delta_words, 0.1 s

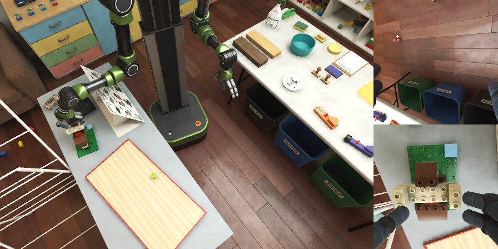R -675 1147 629, -3 100 -2, 89 4 45, 61, tips 0 -40 139, 12 39 140, -12 39 140. L 211 1154 839, 23 84 -50, -35 55 76, 126, tips 0 75 145, 12 -74 147, -12 -73 147. Base. Camera 2107, -3 88 47, 100 3 0

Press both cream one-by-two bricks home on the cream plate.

R left 10 down 1 near 5 tipaway 1 ccw 1 tipright 2 close 1t500500500i500500500m500500500 L left 1 tipaway 0 B500500500
